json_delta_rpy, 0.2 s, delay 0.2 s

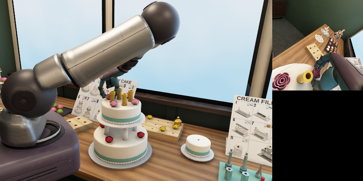R 419 260 1064, 0 -1 -100, -57 82 0, 32, tips 15 23 124, 24 70 125, 6 71 125, -10 42 58, -22 41 53. Base. Camera -14 -501 1343, 59 76 -28, 80 -60 4

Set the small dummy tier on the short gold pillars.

{"arm": {"position": {"x": 0.2, "y": -0.2, "z": 12.7}, "grip": 0.39, "thumb": {"thumb_x": -0.1, "thumb_y": -3.6, "thumb_z": 0.0}, "index": {"index_x": 0.0, "index_y": 3.1, "index_z": 0.0}, "middle": {"middle_x": 0.0, "middle_y": 3.8, "middle_z": 0.1}, "ring": {"ring_x": 0.0, "ring_y": -0.6, "ring_z": 2.4}, "little": {"little_x": 0.7, "little_y": -0.6, "little_z": 2.1}}}
